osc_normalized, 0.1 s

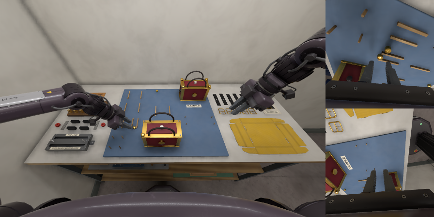R 436 -302 215, 3 34 -94, -100 9 0, 17. L 459 181 66, 12 -45 -88, 96 26 0, 28. Base. Head 0 50. Camera 132 0 587, 64 0 -77, 0 -100 0

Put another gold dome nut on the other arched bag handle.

[0.000, 0.000, 0.000, 0.000, 0.000, 0.000, 0.70, 0.001, -0.007, -0.008, 0.000, 0.000, 0.000, 0.49, 0.000, 0.000, 0.000, 0.000, 0.000]
